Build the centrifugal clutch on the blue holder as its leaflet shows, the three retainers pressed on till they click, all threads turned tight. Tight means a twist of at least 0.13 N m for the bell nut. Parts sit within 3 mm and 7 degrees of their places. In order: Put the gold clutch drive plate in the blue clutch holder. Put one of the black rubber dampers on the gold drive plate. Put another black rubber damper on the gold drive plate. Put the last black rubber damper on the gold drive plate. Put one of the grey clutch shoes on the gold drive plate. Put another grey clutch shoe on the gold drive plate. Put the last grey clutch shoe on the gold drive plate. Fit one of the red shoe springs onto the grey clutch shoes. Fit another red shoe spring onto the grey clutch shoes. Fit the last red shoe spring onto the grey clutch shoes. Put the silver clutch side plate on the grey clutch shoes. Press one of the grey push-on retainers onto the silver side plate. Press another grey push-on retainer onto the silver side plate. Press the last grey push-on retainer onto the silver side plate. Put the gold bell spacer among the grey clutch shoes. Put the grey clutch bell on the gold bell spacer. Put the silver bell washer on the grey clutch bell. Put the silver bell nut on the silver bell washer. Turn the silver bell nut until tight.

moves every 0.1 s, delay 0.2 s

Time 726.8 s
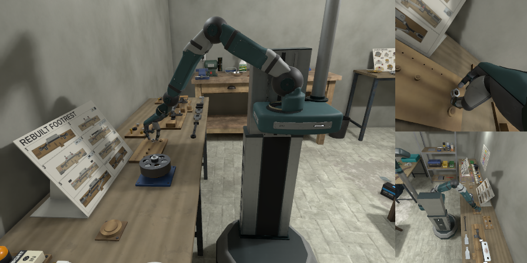C523 R439620516500600500405500532017t515524624i515569626m506543574e518497493

hold
hold
Rt500510501i500494500
hold
Rt500505500i500494500
Rt500502499i500495499
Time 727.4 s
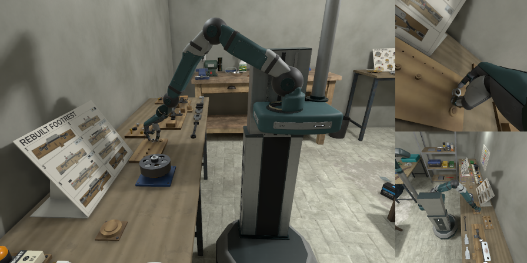C523 R439621516500600500405500532009t515530625i515565626m506543574e518498493

Rt501505498i501494498m500500499
Rt501510497i501492497m500500497
Ri501493498
Rm500500497
Rt501508498m500500497
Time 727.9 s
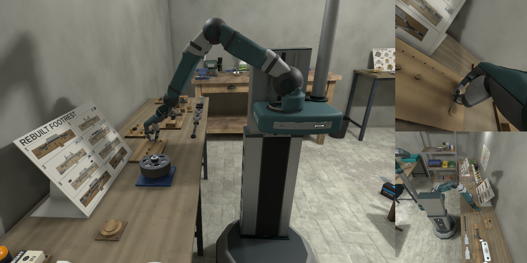C523 R439621516500600500405500532005t515532624i515562625m506544572e518498493

Rm500500497
hold
R501495496500499500500m500500497
R503486489500498500500
R505477480500496500500
R506470471500495500500m500500497
